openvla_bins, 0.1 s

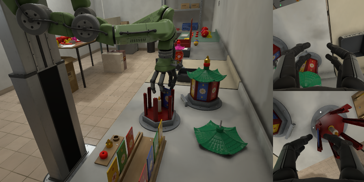R 133 -12 799, 6 90 43, -78 31 -54, 28, tips 18 -23 146, 18 21 145, -18 51 146, -18 -51 147. L 188 -182 1026, 12 91 39, 56 -39 73, 44, tips 18 30 147, 18 -30 146, -18 -30 147, -18 30 147. Base. Camera 473, -6 -90 -43

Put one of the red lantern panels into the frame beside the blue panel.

128 128 128 128 128 128 47 129 129 128 128 128 128 128 128 128 128 128 128 128 128 128 128 128 128 89 128 128 128 128 128 128 128 128 128 128 128 128 128 128 128
